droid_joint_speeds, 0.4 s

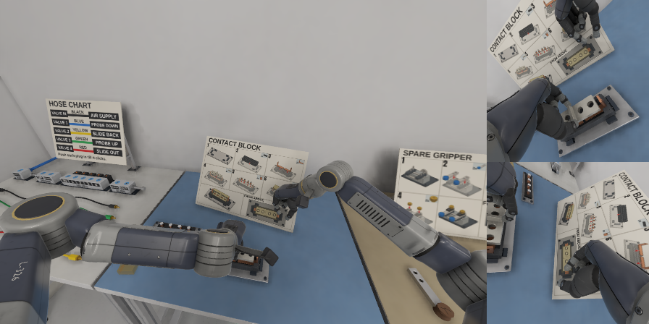R joints 45 75 -73 87 78 -69 -8, 560 -149 103, 0 0 -100, 71 71 0, 8, tips 15 30 125, 15 63 126, 7 44 74, -10 40 66, -21 39 59. L joints 22 90 -99 114 41 -79 87, 456 7 74, 12 2 -99, -97 21 -12, 16, tips 15 -24 124, 15 -66 125, 7 -45 63, -10 -42 56, -22 -41 51. Torso joints 568. Base. Camera 125 -3 573, 86 -2 -52, -3 -100 0

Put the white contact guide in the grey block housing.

[0.00, 0.00, 0.00, 0.00, 0.00, 0.00, 0.00, 0.92, 0.000, 0.000, 0.000, 0.000, 0.000, 0.000, 0.000, 0.000, 0.000, 0.000, 0.000, 0.000, 0.000, 0.000, 0.000, 0.01, -0.01, -0.01, 0.00, -0.01, 0.01, 0.00, 0.99, 0.000, 0.000, 0.000, 0.000, 0.000, 0.000, 0.000, 0.000, 0.000, 0.000, 0.000, 0.000, 0.000, 0.000, 0.000, 0.001, 0.000, 0.000, 0.000]
